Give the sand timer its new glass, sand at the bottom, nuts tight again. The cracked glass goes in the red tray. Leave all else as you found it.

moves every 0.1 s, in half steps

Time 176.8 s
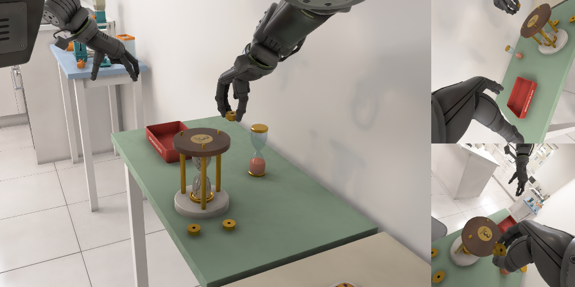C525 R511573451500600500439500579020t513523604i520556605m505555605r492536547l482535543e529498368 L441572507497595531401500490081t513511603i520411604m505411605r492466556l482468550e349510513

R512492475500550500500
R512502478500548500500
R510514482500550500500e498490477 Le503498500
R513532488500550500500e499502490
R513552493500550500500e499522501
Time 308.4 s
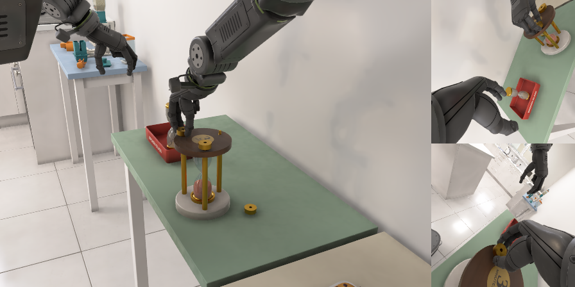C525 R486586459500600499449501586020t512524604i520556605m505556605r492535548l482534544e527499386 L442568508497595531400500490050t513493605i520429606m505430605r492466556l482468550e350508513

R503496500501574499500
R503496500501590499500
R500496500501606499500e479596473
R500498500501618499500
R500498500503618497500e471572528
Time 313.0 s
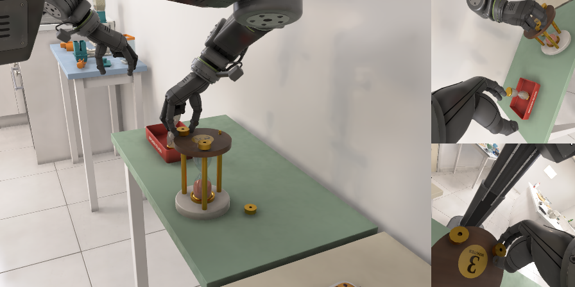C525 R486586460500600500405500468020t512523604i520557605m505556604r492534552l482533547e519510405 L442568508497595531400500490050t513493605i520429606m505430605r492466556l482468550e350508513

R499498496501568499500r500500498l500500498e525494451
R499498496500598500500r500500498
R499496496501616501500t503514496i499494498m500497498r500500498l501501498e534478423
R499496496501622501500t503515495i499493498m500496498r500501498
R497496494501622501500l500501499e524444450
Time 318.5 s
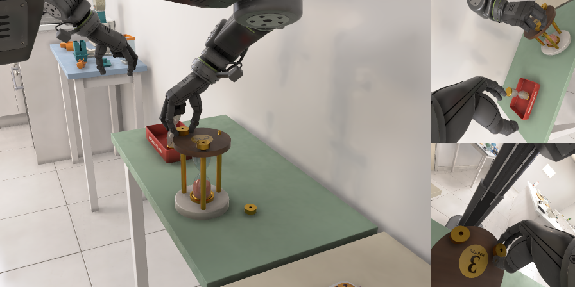C525 R486586460500600500405500470020t513523604i520556605m505557604r492534553l482533548e519510405 L442568508497595531400500490050t513493605i520429606m505430605r492466556l482468550e350508513

R497498497501540499500t501514496r500500498
R499496496501576499500r500500498l500500498
R499496496500608500500i499494499r500500498l500500498e536484422
R499496496501626501500
R499498496501630501500r500500498l500500498e530454433
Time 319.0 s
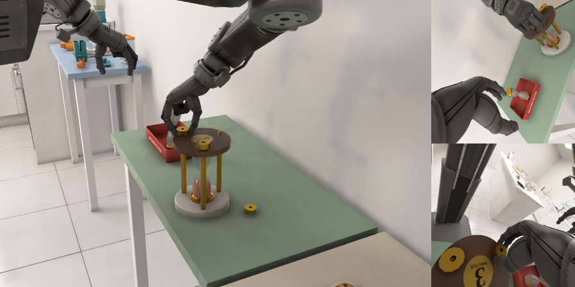C525 R486586460501600499402501522020t512523604i520556605m505556604r492534550l482533545e524507394 L442568508497595531400500490050t513493605i520429606m505430605r492466556l482468550e350508513

R499498496501624501500e521440458
R500498497501606501500e512434483
R499498499501586501500t503514496i499493498m499494498r500501499l500501499e504458496
R499498499503572503500e505502479
R500498500503566503500
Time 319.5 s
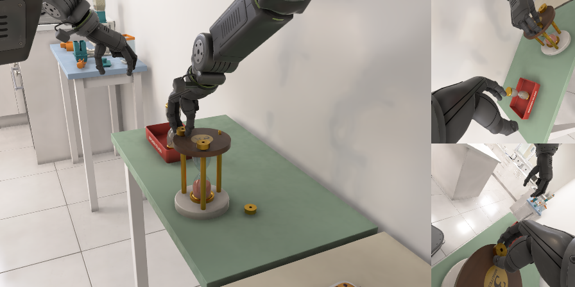C525 R486586460501600499442501581020t512524604i520556605m505556604r492534548l482534543e527498389 L442568508497595531400500490050t513493605i520429606m505430605r492466556l482468550e350508513

R503498500501568501500
R503496500501574499500t503514496m500494499r499501499l500501499
R503496500501590499500
R501496501503606497500
R500498500504616499500e472590496
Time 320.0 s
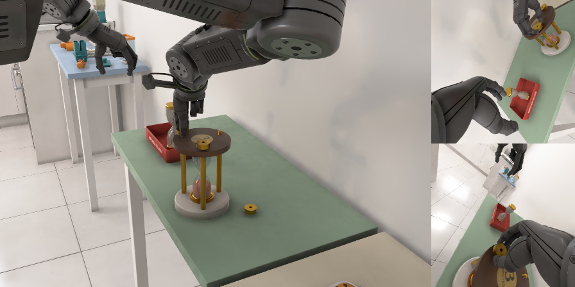C525 R486586460500600498494502600020t513524604i520556605m504556605r491535547l482535542e526516378 L442568508497595531400500490050t513493605i520429606m505430605r492466556l482468550e350508513

R500498500504614499500
R500498500504582499500
R500498500501546499500
hold
hold
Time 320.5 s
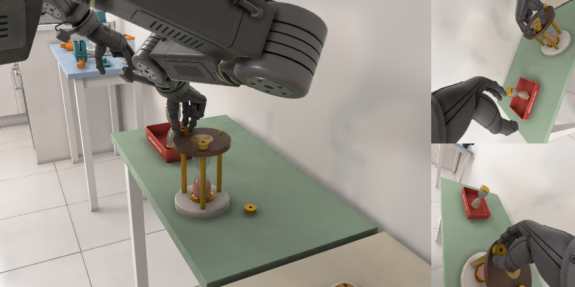C525 R486586460500600500546500589020t513524604i520556605m504555605r491535547l482535542e522526380 L442568508497595531400500490050t513493605i520429606m505430605r492466556l482468550e350508513

hold
hold
R500498500t500507498i499496499m500498499
R501498501500492500500t500499500i500499500m500499500
R501498501500466500500i500501500m500501500
R501498499500434500500t500499500i500502500m500502500e522454479
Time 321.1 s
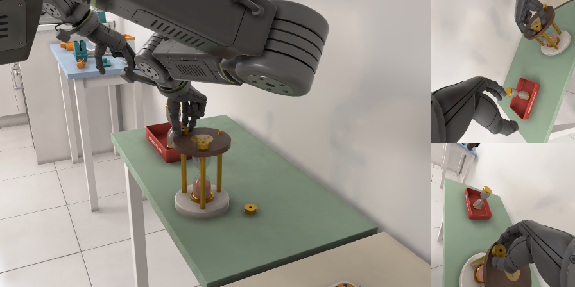C525 R486586460500600500537500593023t513521604i520557605m504556605r491535547l482535542e522526380 L442568508497595531400500490050t513493605i520429606m505430605r492466556l482468550e350508513

R501498499500404500500i500503500m500503500
R503498497499388501500t500499500i500504500m500503500
R503498497500388503500t499495500i500504500m500505500r500500502l500499503e525404518
R500496497503398503500i500503500r500499503l500499502
R499496499503412503500i500502500m501503500r501497504l501498505
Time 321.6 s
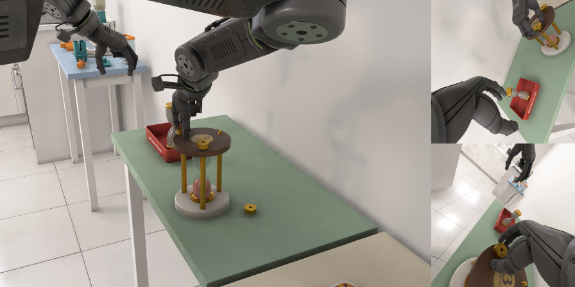C525 R486586460500600499464501593033t513516604i520562605m505562605r491535549l481534545e527510381 L442568508497595531401500490050t513493605i520429606m505430605r492466556l482468550e350508513

R500496500501424501500t500499500r500499505l500500503e498420562
R501496501501428499500l500500503e496472534
R500496500501426499500r500501503
R496496496501410501500r500500502l500500501
R496496496500392503500l500500501
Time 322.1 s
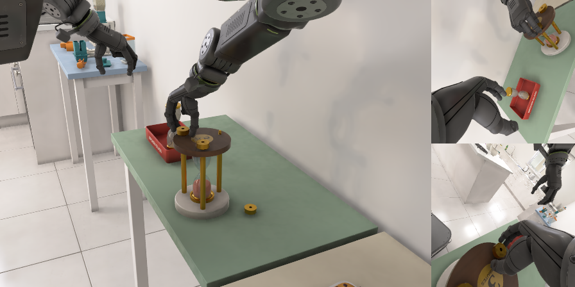C525 R486586460502600499420502560035t513516604i520563605m505563605r492534555l481534548e527504387 L442568508497595531400500490050t513493605i520429606m505430605r492466556l482468550e350508513

R496496496500378503500r500500501
R496498498501372504500l501499501e467536576
R497498500500378503500l501499501e462516591
R497500500500390503500
R499498499500422500500e470498567
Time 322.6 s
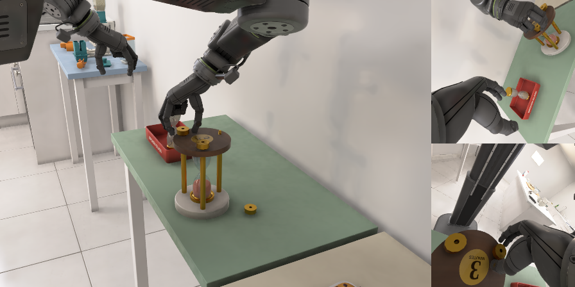C525 R485586461499600500402499480035t513516604i520563605m505563605r492534556l482533550e521512400 L442568508497595531401500490050t513493605i520429606m505430605r492466556l482468550e350508513

hold
hold
hold
hold
hold
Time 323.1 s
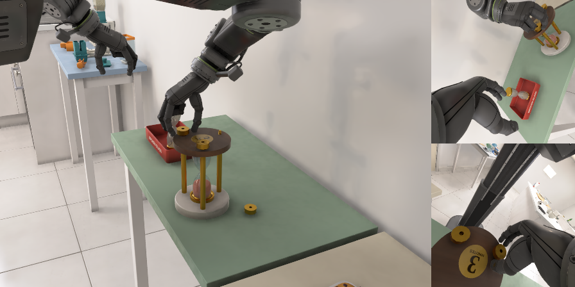C525 R486586460500600500405500469035t513516604i520563605m505563605r492534556l482533550e519511405 L442568508497595531400500490050t513493605i520429606m505430605r492466556l482468550e350508513

hold
Rt500502500i500499500m500498500
R500500497500502500500t500508500i500493500m500493500
Rt500504500i500496500m500497500
R500500497500504500500t500506499m500498500r500500499
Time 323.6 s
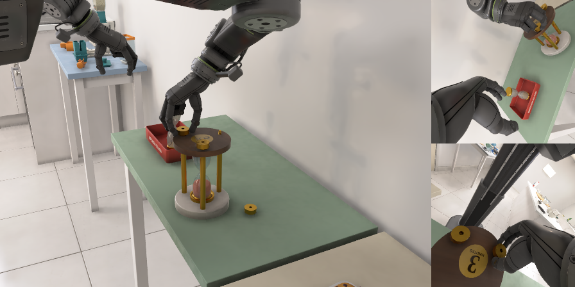C525 R486586460500600500405500470025t513520604i520558605m505558605r492534556l482533550e519511405 L442568508497595531400500490050t513493605i520429606m505430605r492466556l482468550e350508513

Rt501511497i499496499m500496498r500500497l500500498
Rt501516496i499493499m500493498
R497498497500502500500l501500498
R497498497500508500500i499493498m499494498r500500498l501501498
R497498497501538499500t502515496m499494498r500500498
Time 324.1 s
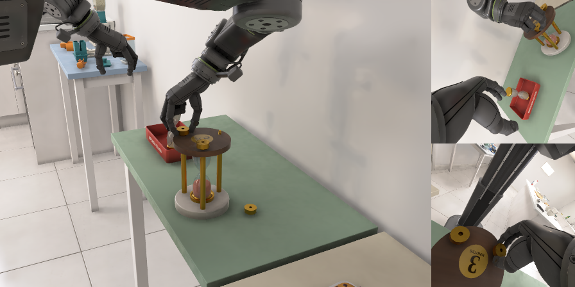C525 R486586461500600499404500473020t512523604i520556605m505556604r492534552l483533547e519511405 L442568508497595531400500490050t513493605i520429606m505430605r492466556l482468550e350508513

R499496496501572499500r500500498l500500498e527494447
R499496496501606499500r500500498l500500498
R497496494501622501500e536474419
R497496494501626501500r500500498l500500498
R499498496501620501500
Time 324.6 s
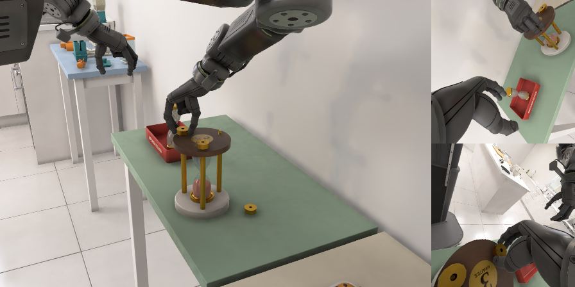C525 R486586460501600499411502546020t512524604i520557605m505556604r492534549l482534544e525507391 L442568508497595531401500490050t513493605i520429606m505430605r492466556l482468550e350508513

R499498499501604501500e513448476
R499498499503588503500r500501499l500501499e507462487
R499498499503574503500e505498479
R499498499503568503500
R501498499501566501500
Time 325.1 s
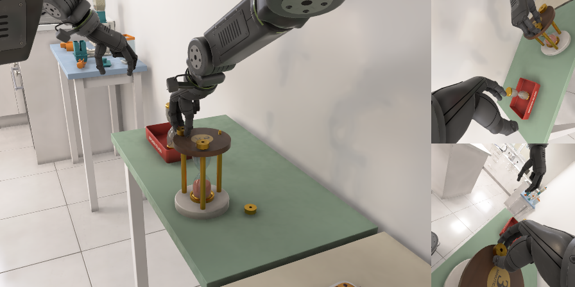C525 R486586460500600499452501588020t512524604i520557605m505556604r492534548l482534543e527502385 L442568508497595531400500490050t513493605i520429606m505430605r492466556l482468550e350508513

R503498500501570499500r499501499l500501500
R501496499501584499500
R500496500501598499500
R500498500503608500500e475584491
R500498500503606500500e474566519
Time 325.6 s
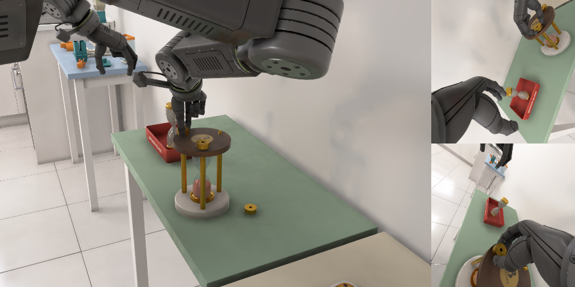C525 R486586460499600499513501599020t513524604i520557605m505556604r491535547l482535543e525519377 L442568508497595531400500490050t513493605i520429606m505430605r492466556l482468550e350508513

R500498500503578497500
hold
R500498500501516499500
hold
hold
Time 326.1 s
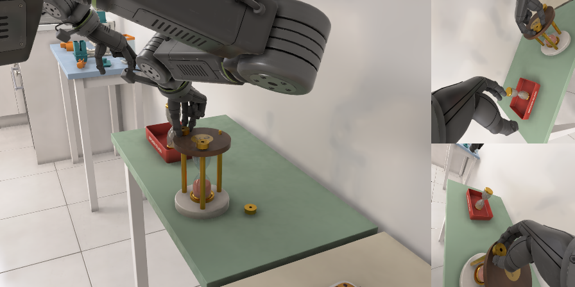C525 R486586460500600500539500592020t513524604i520557605m505556604r491535547l482535543e522525380 L442568508497595531400500490050t513493605i520429606m505430605r492466556l482468550e350508514

hold
R500498500t500507498i500496499m500497499
R501498501500492500500t499500500i500499500m500499500
R501498501500466500500t500499500i500501500m500501500
R503498500500434500500t500499500i500502500m500502500e520452486
R501498499499406499500i500503500m500503500
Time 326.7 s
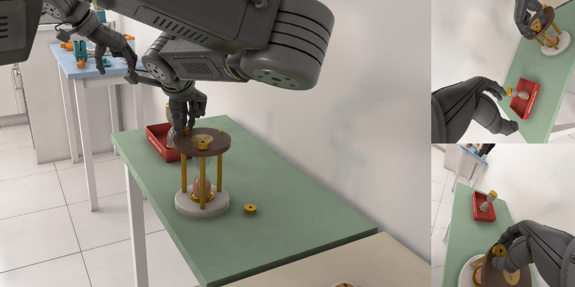C525 R486586461500600500524500597024t513521605i520558605m505557604r491535547l482535543e524522379 L442568508497595531400500490050t513493605i520429606m505430605r492466556l482468550e350508513

R503498497500392500500t500499500i500504500m500504500
R500498497500394500500t500495499i500504500m500504500r500500502l500498502e520398533
R500498497501404501500t500495500m500503501r500499503l500499502
R499496499501418501500r501498504l501498504e503400564
R501496499501428501500m500501500r500499505l501500503e497440547
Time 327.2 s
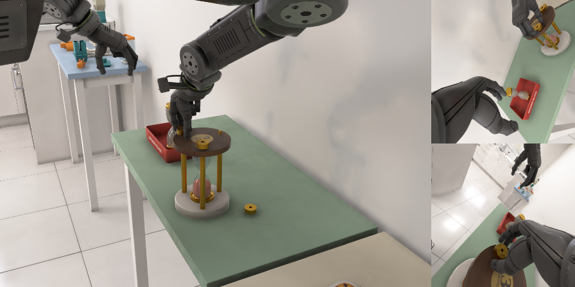C525 R485586460500600499455501589034t513516604i520563605m505562605r491534550l482534545e527503385 L442568508497595531401500490050t513493605i520429606m505430605r492466556l482468550e350508513

R500496500500426500500r500500504l500500502
R499496499500416500500l500500501
R494496497500398503500r500500502l500500501
R494496497501384504500l500500501
R496496498501376504500i500500501l500500501
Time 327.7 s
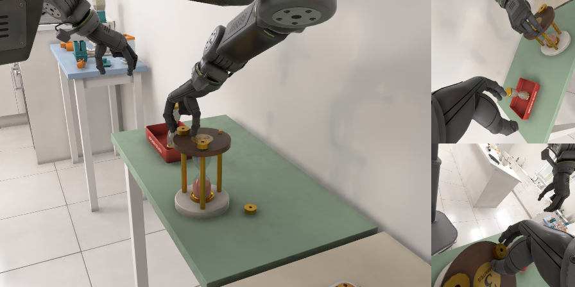C525 R486586460501600499411502546035t513515604i520563605m505563605r492534555l482534548e525508390 L442568508497595531401500490050t513493605i520429606m505430605r492466556l482468550e350508513

R497498500501374504500e464526584
R497498500500380503500l501500501
R499498499500394500500e459492594
R499498499500426500500
Rl500499501
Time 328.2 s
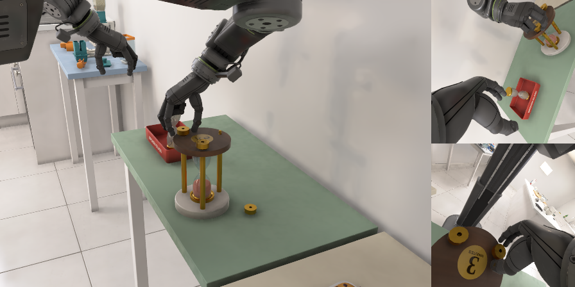C525 R485586461499600500405499469035t513515604i520563606m505563605r492534555l482534549e518511405 L442568508497595531401500490050t513493605i520429606m505430605r492466556l482468550e350508513

hold
hold
hold
hold
R500500497
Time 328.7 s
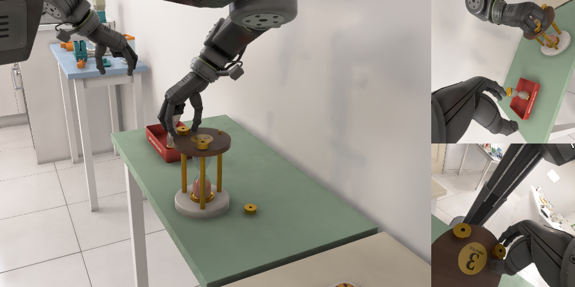C525 R485586461499600500407499463035t513515604i520563606m505563605r492534555l482533550e518510407 L442568508497595531400500490050t513493605i520429606m505430605r492466556l482468550e350508513

hold
R500500494
hold
hold
R502500496
hold
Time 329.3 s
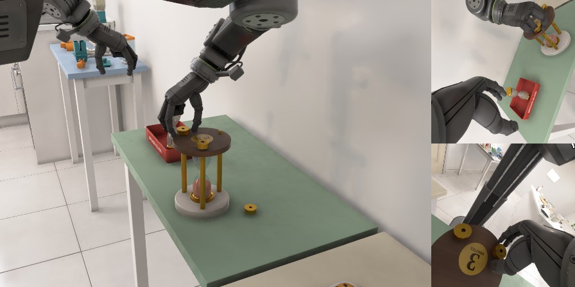C525 R486586461500600500407499463035t513515604i520563606m505563605r492534555l482533550e518510407 L442568508497595531401500490050t513493605i520429606m505430605r492466556l482468550e350508513

hold
Rt500506500i500493500m500495501e498492504
R500500497501502499500t500511500m500490501
Rt500507500i500493499m500495500e498486510
Rt500504500i500495500m501497500
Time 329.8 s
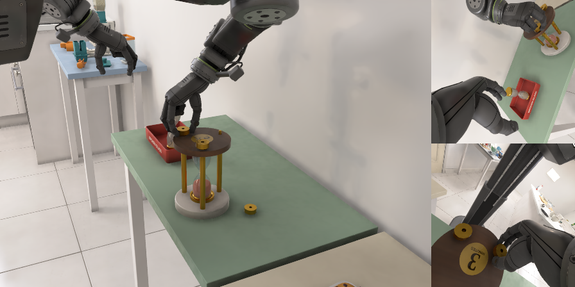C525 R486586461500600500407500464022t513522605i520556606m505557606r492534555l482533550e518509407 L442568508497595531401500490050t513493605i520429606m505430605r492466556l482468550e350508513

R500498497500502500500t500503499i500497499m500497498
R500498497500504500500t501508498i499496499m500494498r500500498l500501498
Rt501510497i499495498m500493497l501500498
R500498497500510500500t501508498i499496499m500495499r500500497l501500498
R499498496500538500500l501500498
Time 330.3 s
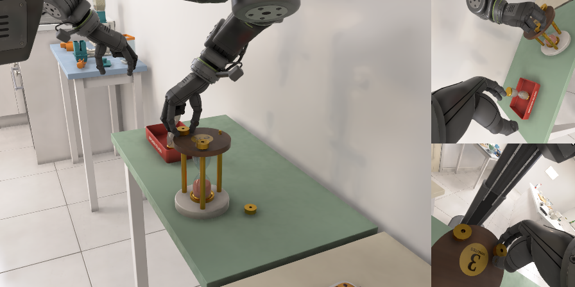C525 R486586461500600500405500468021t513523604i520555605m505556606r492534553l482533548e518508407 L442568508497595531400500490050t513493605i520429606m505430605r492466556l482468550e350508513

R499498496500572500500m500495498r500500498
R499498496500594500500r500500498l500500498
R500498497501602501500e533486430
R500498497501594501500t501509498i499495499r500500498l500500498
R502498496501582501500t501510497m500494498r500500498
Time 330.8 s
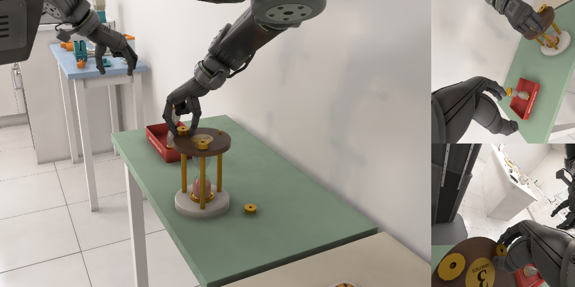C525 R486586461500600500405500530021t512523604i520555606m505556605r492533550l482533545e524506395 L442568508497595531400500490050t513493605i520429606m505430605r492466556l482468550e350508513

R502496496501572501500t502511497i499494498r500501498l500501498
R502498496501568501500e510462482
R500498497501566499500r500501499e506450497
R501498499501564499500m499493498r500501499l500501499e501444510
R501498499501558499500e497444520
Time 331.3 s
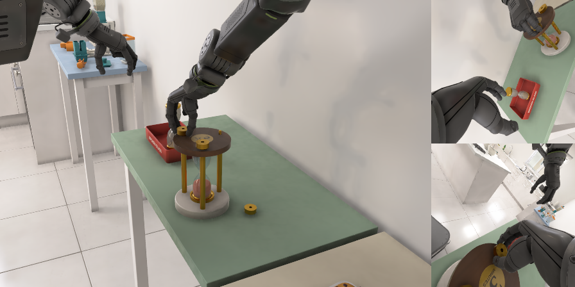C525 R486586461501600500429501571020t512523604i520555605m505556605r492535548l482535543e526498391 L442568508497595531401500490050t513493605i520429606m505430605r492466556l482468550e350508513

R504498499500550500500e489444532
R502498496499542501500
R497498494500546503500t504510498r499501499
R497498494501552501500
R503498494501546499500
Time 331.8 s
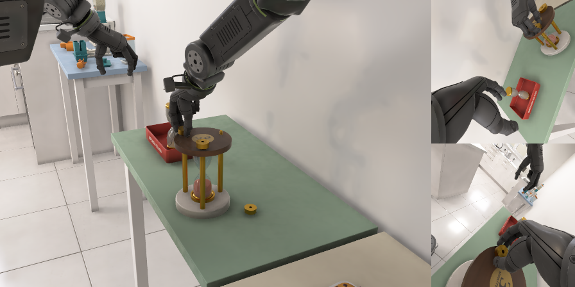C525 R485586461499600499456500590019t512523604i520553605m505557606r491536547l482535543e527498389 L442568508497595531400500490050t513493605i520429606m505430605r492466556l482468550e350508514

Rt506512497i499497499
Rt503510497m500492497
hold
Rm500490496
hold
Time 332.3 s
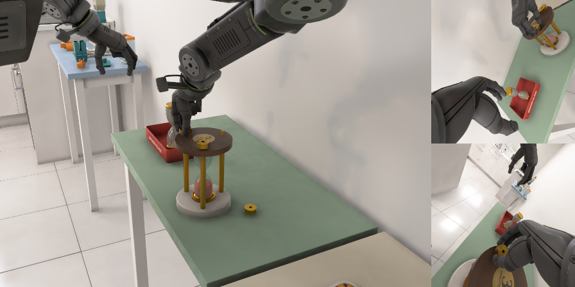C525 R486586461500600500464500593019t514524604i520554605m505558606r491536547l482535543e528504384 L442568508497595531400500490050t513493605i520429606m505430605r492466556l482468550e350508513

hold
R500500494500520500500
R497500497500550500500t500508498
R499498499500558500500
R500498497501544499500
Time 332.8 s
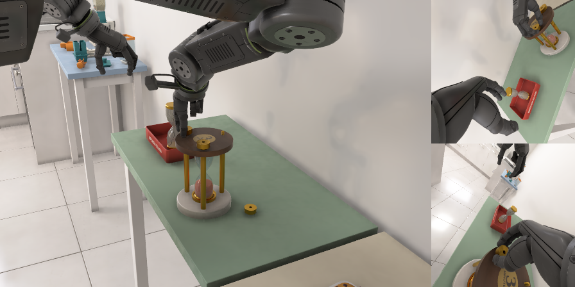C525 R485586461500600499485501599017t513525604i519552604m505557605r491536547l482535543e527511380 L442568508497595531400500490050t513493605i520429606m505430605r492466556l482468550e350508513

hold
Rt501508498
hold
Ri500500501
Rt500506498m500493497
Rt500502500i500499500m500498500
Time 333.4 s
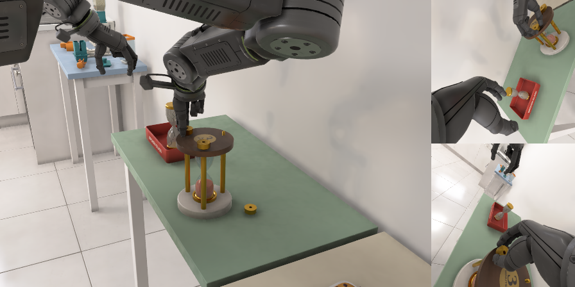C525 R486586461500600500491500600018t514525604i519552605m506559606r491536547l482535543e526514379 L442568508497595531400500490050t513493605i520429606m505430605r492466556l482468550e350508513

R502498496500500500500t500499500i500500499m500501500
Rt500498500i500501499
R502494496t500498500i500502500m500501500
R500476497500498500500t500497500i500503500m500502500e504478502
R500458497500494500500t500493500i500508500m500505499r500500501l500500501e508462500
R500450497500480500500t499488500i500515500m500510499r500499503l500499503
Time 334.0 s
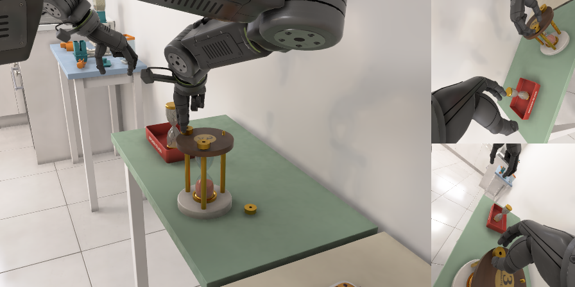C525 R486582461500600500489500599030t514519604i520559605m506563605r491536548l481535543e527511379 L442568508497595531400500490050t513493605i520429606m505430605r492466556l482468550e350508513

R500456497500466500500i500511501m500507500
R500470497500456500500r500499505l501499504
R503482497500452500500t500497500l500500503
R503492497500450500500r500500503
R504496499500450500500l500500501e498442535
